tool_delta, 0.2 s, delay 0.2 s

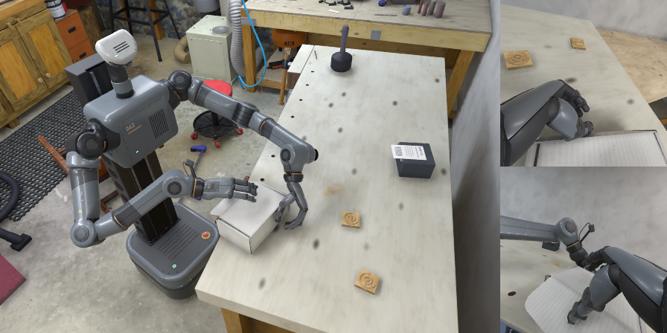R -86 876 781, 57 78 27, 82 -50 -29, 91, tips 13 -6 124, 29 101 125, 6 101 125, -17 101 121. L 50 934 697, -63 60 -48, -77 -44 46, 19, tips 17 -30 123, 25 -65 125, 6 -65 125, -14 -65 121. Base. Camera 984, -4 70 72, 100 6 0

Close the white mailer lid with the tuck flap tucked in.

R534531440515500507505t504494499i501504499m500505500r499505500 L501502500500500500503t499503501i500500501m500500500r500500500 B500500500
